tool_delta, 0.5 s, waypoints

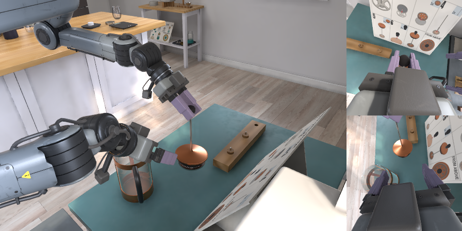R -68 422 507, 43 71 57, 80 0 -60, 94. L 34 390 636, 61 68 -42, -57 0 -82, 28. Base. Camera 636, -3 53 85, 100 6 0

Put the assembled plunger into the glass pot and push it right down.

R500500500 L500500500500500500488 B450490529
